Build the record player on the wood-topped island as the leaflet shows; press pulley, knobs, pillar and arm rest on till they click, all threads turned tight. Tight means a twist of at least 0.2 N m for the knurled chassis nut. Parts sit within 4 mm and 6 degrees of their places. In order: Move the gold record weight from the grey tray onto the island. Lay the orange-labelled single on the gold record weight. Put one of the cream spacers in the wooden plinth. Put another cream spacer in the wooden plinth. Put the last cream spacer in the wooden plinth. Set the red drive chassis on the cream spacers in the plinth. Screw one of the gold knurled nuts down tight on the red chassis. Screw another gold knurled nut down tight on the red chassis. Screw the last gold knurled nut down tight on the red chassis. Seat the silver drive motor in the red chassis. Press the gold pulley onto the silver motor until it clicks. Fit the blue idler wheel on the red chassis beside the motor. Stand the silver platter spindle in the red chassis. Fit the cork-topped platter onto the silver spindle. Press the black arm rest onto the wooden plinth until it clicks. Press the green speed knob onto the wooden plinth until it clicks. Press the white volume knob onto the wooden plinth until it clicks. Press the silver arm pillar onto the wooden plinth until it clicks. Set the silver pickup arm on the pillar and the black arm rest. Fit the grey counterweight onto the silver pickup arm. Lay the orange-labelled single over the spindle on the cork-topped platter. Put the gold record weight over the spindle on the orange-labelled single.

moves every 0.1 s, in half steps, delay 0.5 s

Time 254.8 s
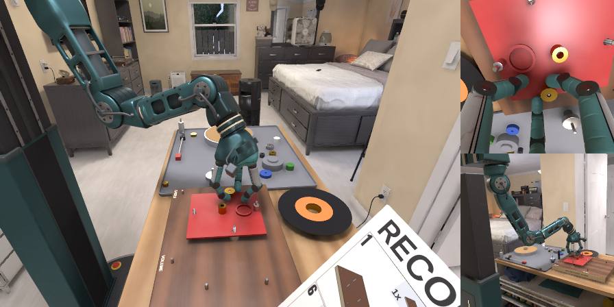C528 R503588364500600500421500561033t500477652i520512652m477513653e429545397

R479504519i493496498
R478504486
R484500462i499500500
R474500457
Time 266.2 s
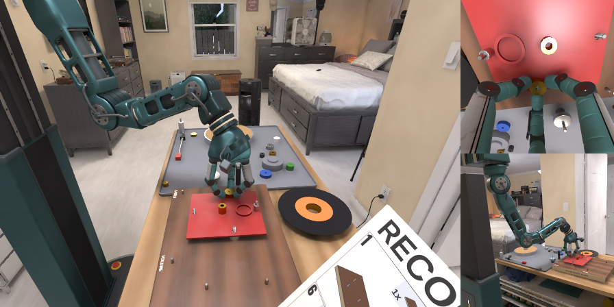C528 R499588367500600500418500557023t500482653i518510653m483510653e424547399

R501498502500572500500t500522487i470483478m532482476
R501498502500574500500t500524485i467481474m535480472
R501498502500574500500t500527482i464479469m538478467
R502498503500574500500t500529481i462479467m539478465
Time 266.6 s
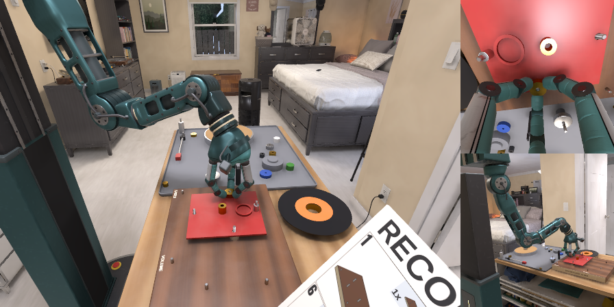C528 R499588367500600500420500560018t500484651i515509652m484509652e425547399

R502498503500574500500i462479467
R502498503498574501500i462479467m539478466
R504498502498574501500
R504498502498560501500
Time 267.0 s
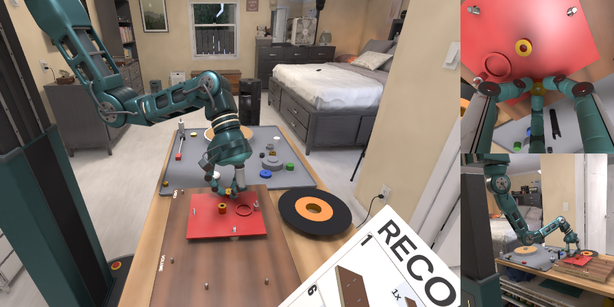C528 R499588367500600501456499590018t500484651i515509652m484509652e429545400

R504498502500532500500
hold
hold
R501500502500500500500t500528481i463480467m539478466
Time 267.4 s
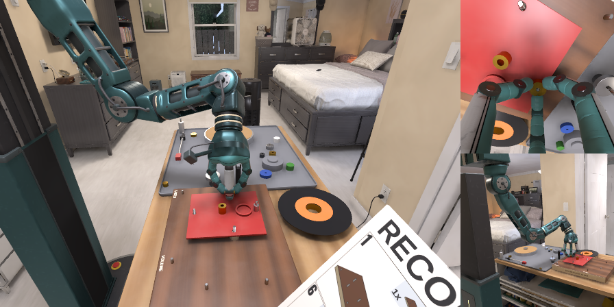C528 R499588367500600501506499600018t500484651i515509651m484509652e436542400

Ri462480467m539478466
Ri462480468
Ri462480468
R500500500500500500500i462480468
